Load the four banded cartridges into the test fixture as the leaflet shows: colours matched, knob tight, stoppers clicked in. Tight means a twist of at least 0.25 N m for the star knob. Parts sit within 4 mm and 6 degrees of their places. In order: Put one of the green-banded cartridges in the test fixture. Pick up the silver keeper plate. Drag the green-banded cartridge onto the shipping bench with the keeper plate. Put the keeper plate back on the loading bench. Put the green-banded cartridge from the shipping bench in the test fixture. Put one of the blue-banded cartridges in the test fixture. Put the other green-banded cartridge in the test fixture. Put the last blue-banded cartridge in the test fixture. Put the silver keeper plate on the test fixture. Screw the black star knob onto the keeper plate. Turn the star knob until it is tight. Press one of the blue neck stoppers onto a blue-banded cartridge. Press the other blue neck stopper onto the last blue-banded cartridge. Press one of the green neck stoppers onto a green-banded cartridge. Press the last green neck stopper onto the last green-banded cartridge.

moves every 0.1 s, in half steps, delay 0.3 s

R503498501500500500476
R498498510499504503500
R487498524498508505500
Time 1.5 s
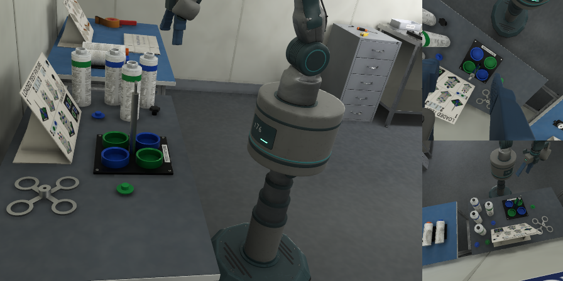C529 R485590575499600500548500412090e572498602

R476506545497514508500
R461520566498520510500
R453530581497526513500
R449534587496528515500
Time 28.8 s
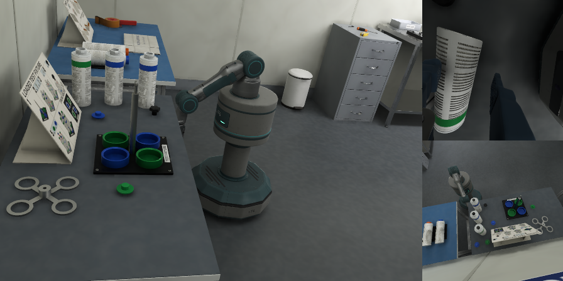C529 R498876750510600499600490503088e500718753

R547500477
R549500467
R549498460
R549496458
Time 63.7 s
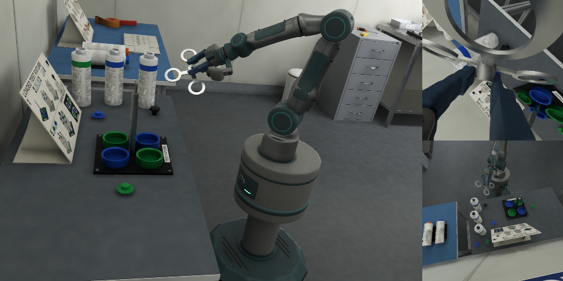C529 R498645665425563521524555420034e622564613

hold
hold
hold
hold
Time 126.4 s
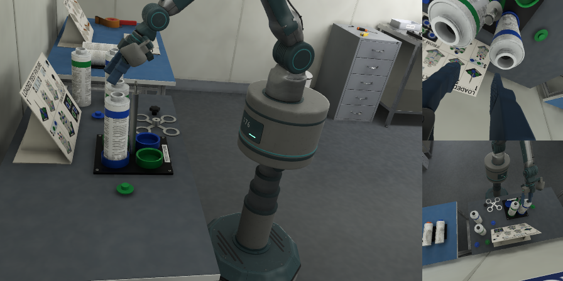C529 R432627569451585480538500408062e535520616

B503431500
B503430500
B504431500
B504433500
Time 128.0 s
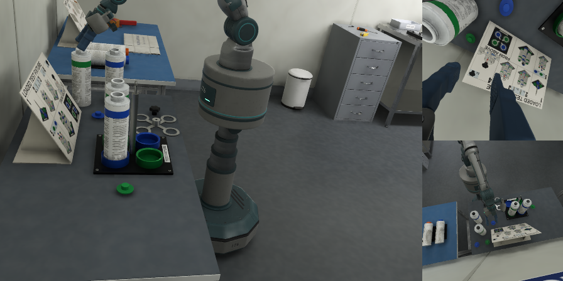C529 R389627640451585479538499408062e494520684

hold
hold
R500492513500502500504
R497486530500504500500
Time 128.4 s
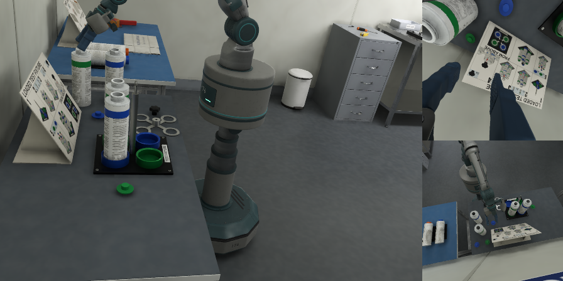C529 R389627640451585479538500408062e494520684

R493490555500508500500
R488500575500514500500
R484508590500516500500
R484512595500516500500
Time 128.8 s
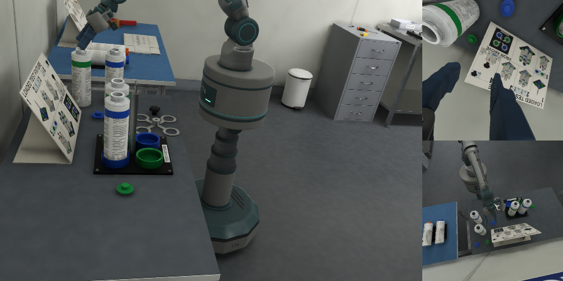C529 R388625644451585480537500407066e494518686

R484514590501516502500
R483516579503514501500
R487518555502510499500
R491516531
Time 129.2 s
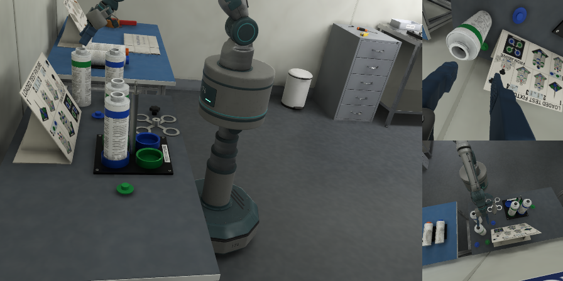C529 R385628663449585486526499403066e492518693

R495510513
R500502504501502502500
hold
hold
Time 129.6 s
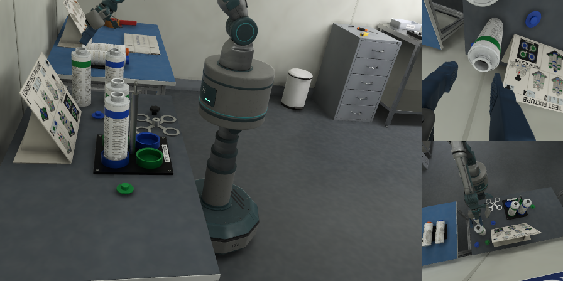C529 R381632673448585489520499402066e489520695

hold
hold
R496508497
R491518495
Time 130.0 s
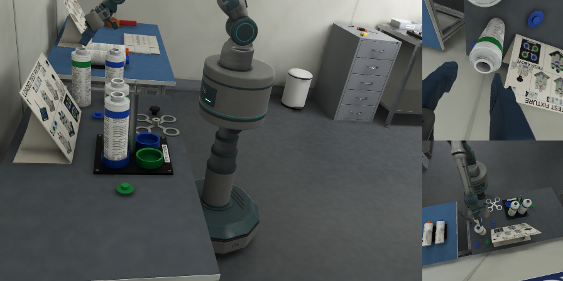C529 R381632673448585490519500402066e490520695

R487526495
R485528496
R487524500
R489520501
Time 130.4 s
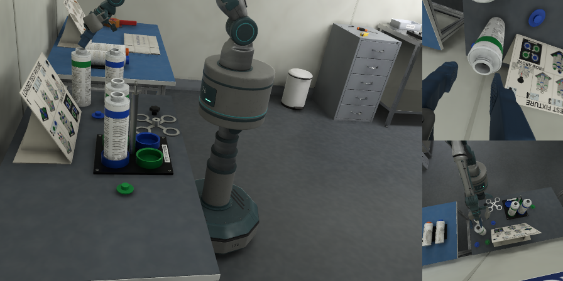C529 R379636673448585490519500402066e486523695

R494512501500500500500
R498506501
hold
hold
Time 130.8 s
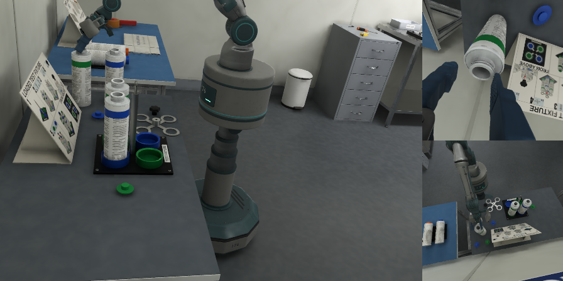C529 R376641673448585490519500402066e482526694

R502498499500500500460
R502498499500500500460
R502498499500500500460
hold
R503496501500500500460
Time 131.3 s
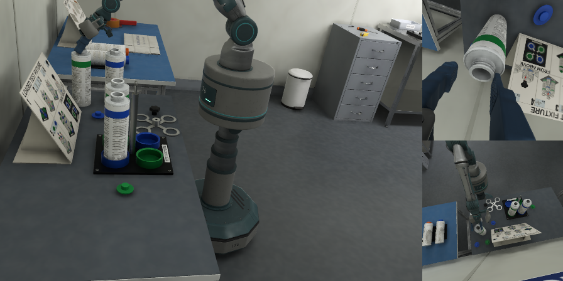C529 R376641673448585490519500402065e482527694

R504496500501500502490
R504496500501500502490
R503496501502500499490
hold
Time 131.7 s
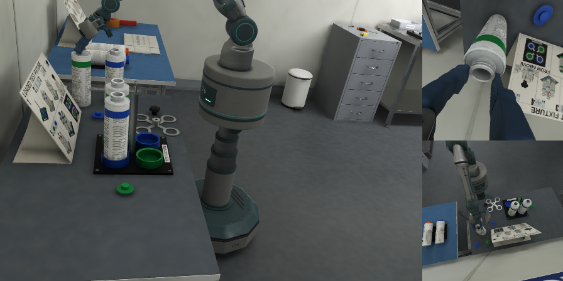C529 R376641673448585490519500402045e482527694

hold
hold
hold
hold
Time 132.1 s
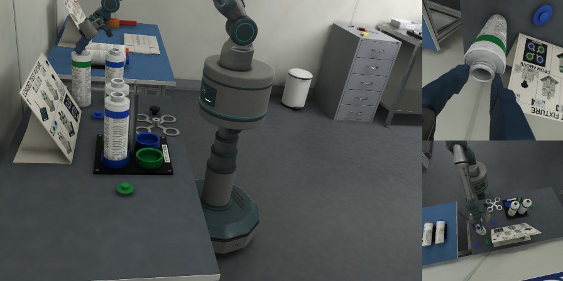C529 R376641673449585490519500402045e482527694

R504478498
R509460496501498502500
R531446485501496502500
R558446474500494500500
R581454460500490500500
R593466454500488500500
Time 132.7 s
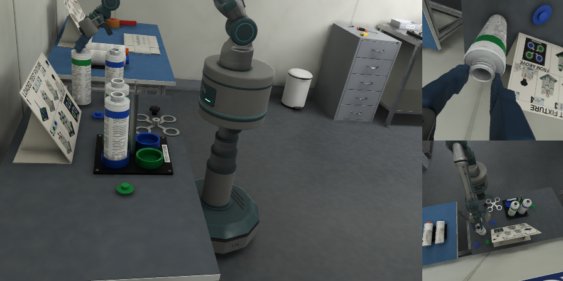C529 R377637672448585489520500402045e486523694

R598478450500486500500
R598482450502486499500
R601486451502486499500
R602488450500484500500
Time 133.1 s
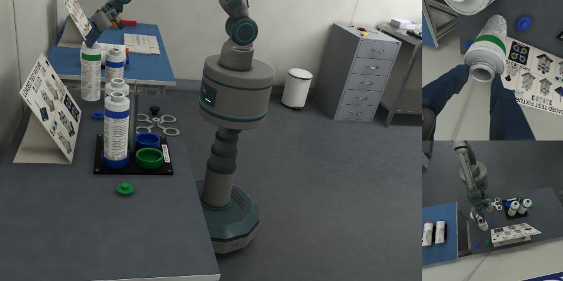C529 R394629664449585486527500404045e500513693

R602492450499482498500
R602492450501482497500
R601494448502482499500
R601494446500480500500
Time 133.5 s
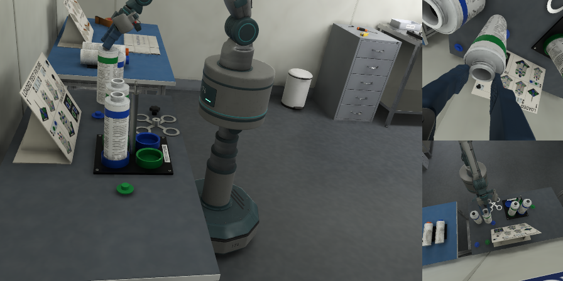C529 R415627653450584480537500407045e513507692

R599494443499478498500
R598494441501476497500
R594494438502476499500
R593494435500474500500
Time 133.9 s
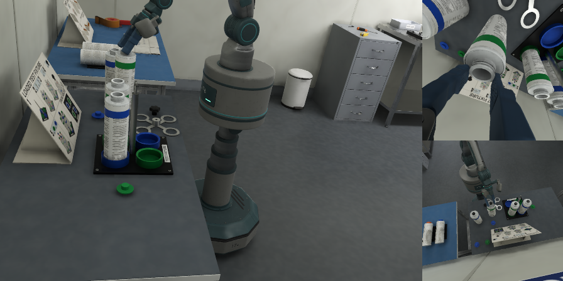C529 R436626641454585473550500413045e525503692

R589494427500474500500
R586494422500474500500
R581492416500474500500
R574494410500474500500
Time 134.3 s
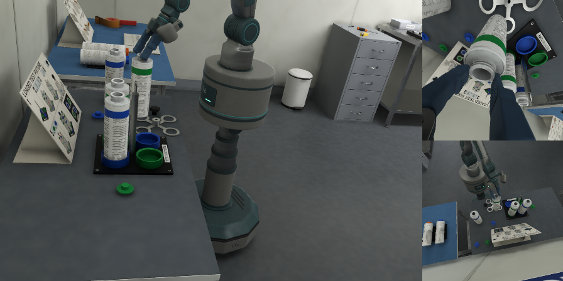C529 R455625628459585466564500423045e532502691

R562494403500474500500
R550494398500476500500
R535494394500480500500
R522494391498482501500
